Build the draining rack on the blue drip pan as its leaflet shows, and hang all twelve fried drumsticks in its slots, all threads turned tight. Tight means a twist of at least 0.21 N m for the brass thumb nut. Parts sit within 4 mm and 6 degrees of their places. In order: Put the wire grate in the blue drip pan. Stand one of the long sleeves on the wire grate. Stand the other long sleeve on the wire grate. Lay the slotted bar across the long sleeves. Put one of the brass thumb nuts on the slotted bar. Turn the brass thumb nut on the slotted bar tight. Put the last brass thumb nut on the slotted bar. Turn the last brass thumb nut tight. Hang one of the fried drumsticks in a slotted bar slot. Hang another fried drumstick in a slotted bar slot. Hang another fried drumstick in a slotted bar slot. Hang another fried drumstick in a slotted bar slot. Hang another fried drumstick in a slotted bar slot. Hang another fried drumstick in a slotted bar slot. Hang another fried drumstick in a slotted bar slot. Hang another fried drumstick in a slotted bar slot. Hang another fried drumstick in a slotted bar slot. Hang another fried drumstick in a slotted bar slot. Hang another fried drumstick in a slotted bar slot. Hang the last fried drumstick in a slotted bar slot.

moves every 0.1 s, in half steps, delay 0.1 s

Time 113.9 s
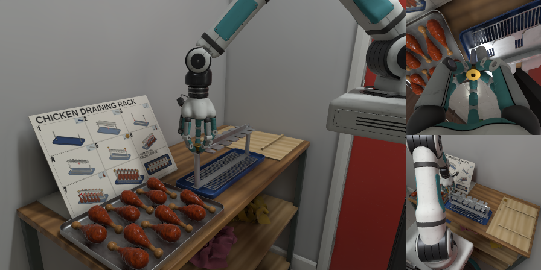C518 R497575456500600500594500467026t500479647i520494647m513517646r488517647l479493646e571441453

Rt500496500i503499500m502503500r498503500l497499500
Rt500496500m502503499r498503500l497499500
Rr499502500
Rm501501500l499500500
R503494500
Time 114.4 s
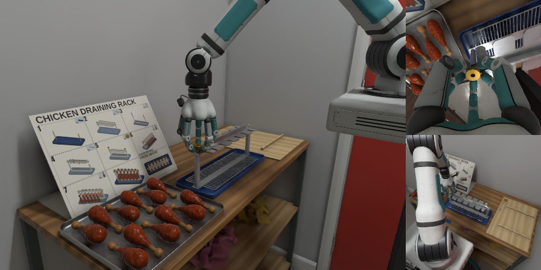C518 R498575456500600500594500467034t500475646i523493647m515520646r486520646l476492646e571441453

R503492500r499500500
R503484500500496500500
R502472501500490500500
R502470501500486500500
R502482501499484502500
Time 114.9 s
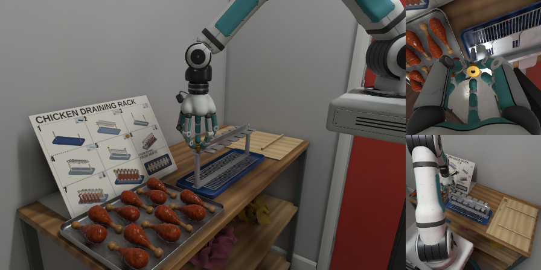C518 R497570456500600500596500473034t500475646i523493647m515520646r485520646l476492646e573439453

R503496500500486500500
hold
R503498500500498500500
hold
hold
Rt500503500i497501500m498498500r502498500l502501500
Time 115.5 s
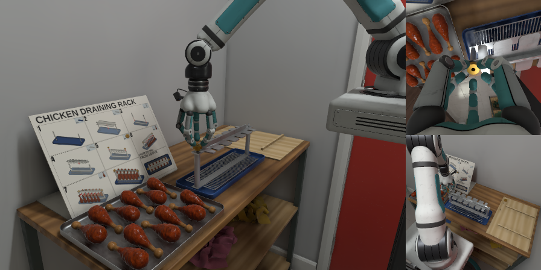C518 R497570456500600500598500480034t500475646i523493647m515520646r485520646l476492646e574439453

R502496501t500504500i495501500m498497500r503497500l505502500
R502498501t500504500m498497500r503497500l504501500
R503502502t500504500i495501500m497497500r503496500l504501500
R503508502t500504500i496501500m497497500r503496500l504501500
R503512500500504500500t500504500i497501500m497497500
R503508500500526500500t500502499i496501498m499498499r502497499l502501499
